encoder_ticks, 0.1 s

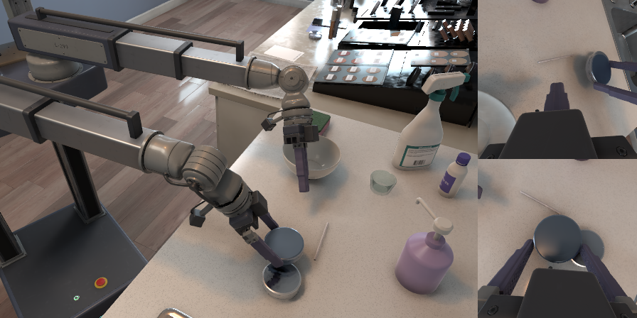R joints -26 185 217 15 -61 -29, 856 277 57, 34 42 -84, 77 -63 0, 78. L joints 29 155 146 37 -71 -18, 799 424 78, 56 -35 -75, 14 -86 50, 0. Torso joints 679. Camera 1172 -93 681, -58 50 -65, 65 76 1
1757,185,217,2224,1358,1717,78,2373,155,146,2471,1241,1845,0,679

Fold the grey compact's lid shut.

1779,191,223,2189,1361,1779,73,2373,155,146,2471,1241,1845,1,679
